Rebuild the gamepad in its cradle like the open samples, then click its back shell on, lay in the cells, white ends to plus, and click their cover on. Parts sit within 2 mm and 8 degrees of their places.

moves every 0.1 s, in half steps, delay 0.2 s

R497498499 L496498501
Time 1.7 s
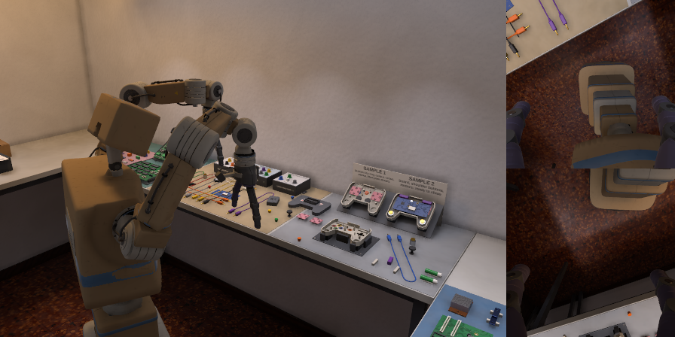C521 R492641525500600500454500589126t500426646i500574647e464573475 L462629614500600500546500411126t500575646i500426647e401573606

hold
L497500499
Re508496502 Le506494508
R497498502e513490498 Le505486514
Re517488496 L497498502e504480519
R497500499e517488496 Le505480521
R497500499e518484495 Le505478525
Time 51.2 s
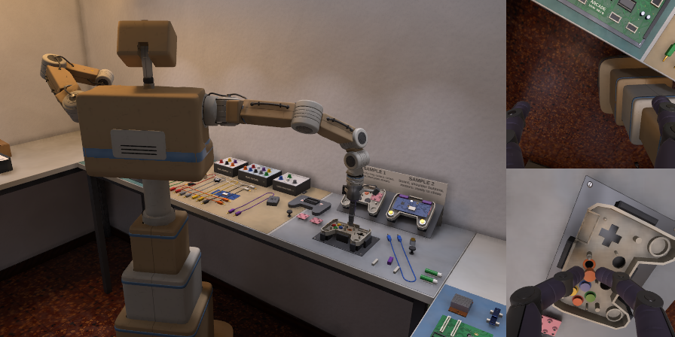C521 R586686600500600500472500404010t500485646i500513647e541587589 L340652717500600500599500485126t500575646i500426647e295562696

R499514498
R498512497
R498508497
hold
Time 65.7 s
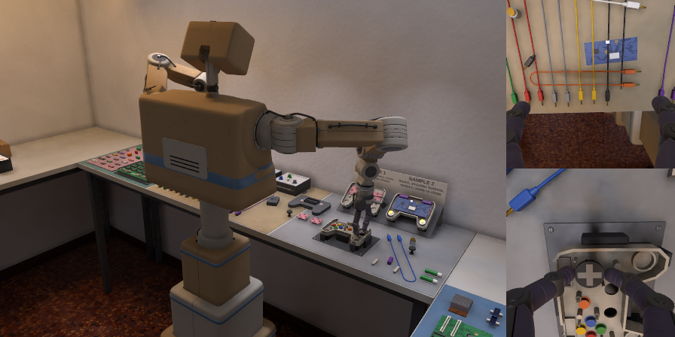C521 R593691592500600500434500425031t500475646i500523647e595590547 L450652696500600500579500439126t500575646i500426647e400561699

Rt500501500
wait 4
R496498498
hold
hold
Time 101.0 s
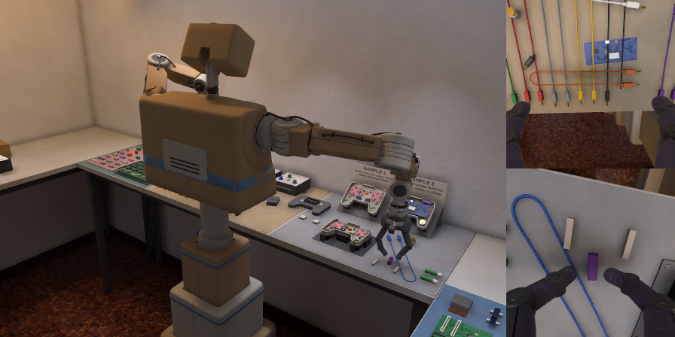C521 R611693556499600500414499550028t500477646i500522646e589594516 L450652696500600500579500439126t500575646i500426647e400562698

R496516501t500505500i500496500
R497506499t500505500i500496500
R497500499501500497500t500505500i500496500
Rt500505500i500496500
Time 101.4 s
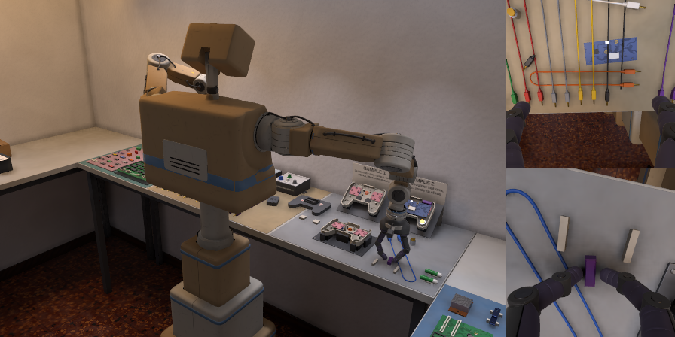C521 R610698557499600500414499550016t500484646i500517646e590595519 L450652696500600500579500439126t500575646i500426647e400562698

Rt500505500i500496500
Rt500501499i500499499
Rt500501499i500497499
hold
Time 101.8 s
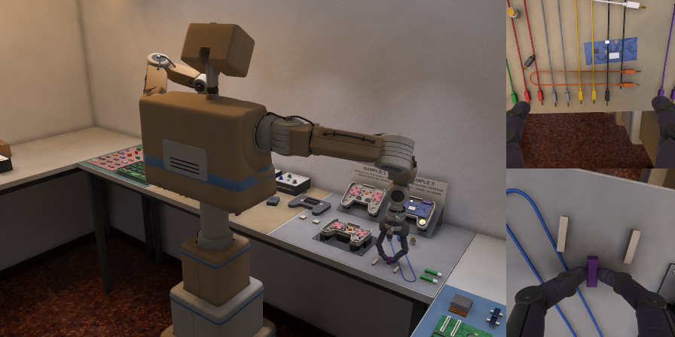C521 R610698557500600500414500550009t500489647i500515647e590595518 L450652696500600500579500439126t500575646i500426647e400562698

Rt500503499i500496499
hold
R497490499
R497480502500498500500
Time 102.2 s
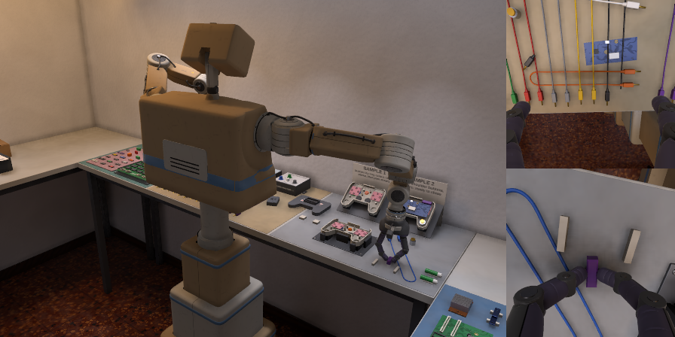C521 R610698557500600500414500550009t500488646i500514646e590595518 L450652696500600500579500439126t500575646i500426647e400562698

R495460513500482500500
R490442528500462500500
R483442550500440500500
R475450570500424500500
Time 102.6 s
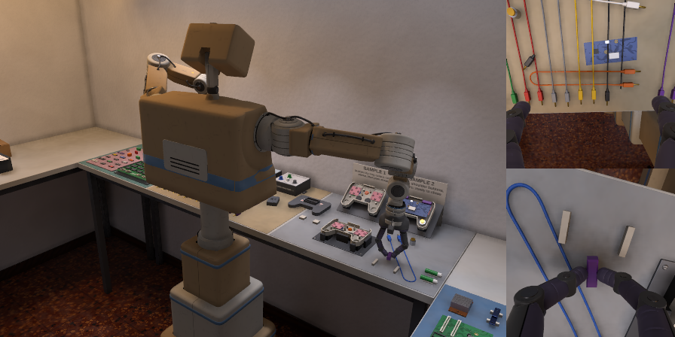C521 R610693559500600500410500543009t500489646i500514646e590594518 L450652695500600500579500439126t500575646i500426647e400562698

R472468577498416501500
R472480580498414501500
R474492578500416500500e516488576
R473496581502416499500e514484580
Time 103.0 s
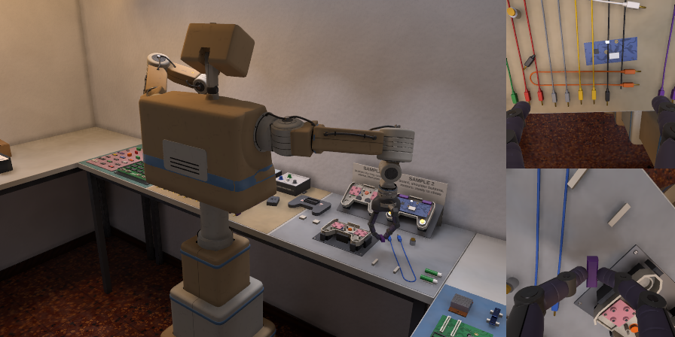C521 R606685572500600500400500491009t500489646i500514646e592591525 L450652696500600500579500439126t500575646i500426647e400562698

R473498581502422499500e509490584
R472498580500430500500
R476500565500448500500
R482500548500466500500
